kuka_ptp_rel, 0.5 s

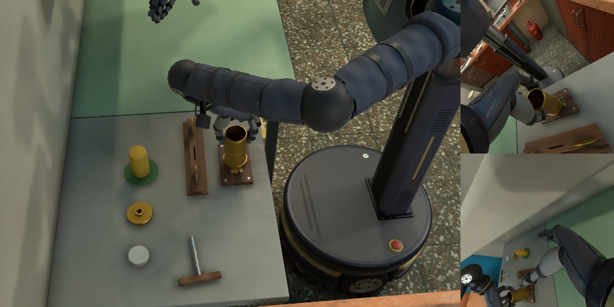R joints 38 34 -27 105 -117 58 -93, 601 -81 254, 7 96 -29, 91 -18 -38, 96, tips 15 -12 123, 21 106 124, 4 106 125, -13 107 122, -28 104 102. L joints 88 35 -106 77 119 -99 -135, 481 218 104, 0 -1 -100, 100 8 0, 44, tips 15 -17 124, 24 -76 125, 6 -76 125, -11 -43 56, -22 -42 50. Torso joints 722. Camera 593 1014 1057, -8 -62 -78, -99 11 1

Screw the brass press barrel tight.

L: PTP_REL {A1 -0.15, A2 0.04, A3 0.17, A4 -0.30, A5 0.33, A6 -0.01, A7 0.67}
L: GRIP(47.8)
L: SET_thumb({thumb_x -0.5, thumb_y 23.9, thumb_z 4.8})
L: SET_index({index_x 1.7, index_y -12.9, index_z 1.4})
L: SET_middle({middle_x -0.2, middle_y -13.2, middle_z 2.6})
